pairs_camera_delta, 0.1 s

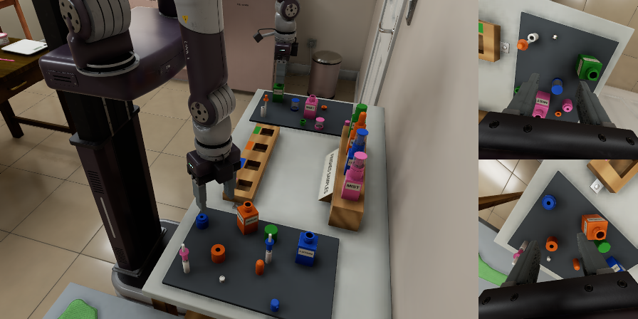R -50 80 727, -2 78 62, 84 -33 44, 57. L 145 -289 1188, -1 79 62, 21 -60 77, 57. Base. Camera 646, 1 -78 -62

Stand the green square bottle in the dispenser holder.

R: position x=+42 y=-2 z=+27 rotation rx=+0.0 ry=+4.2 rz=+2.8 | L: position x=+6 y=-19 z=+48 rotation rx=+0.5 ry=-0.1 rz=-0.7 | base forward=+0 left=+0 turn_left=+0.0
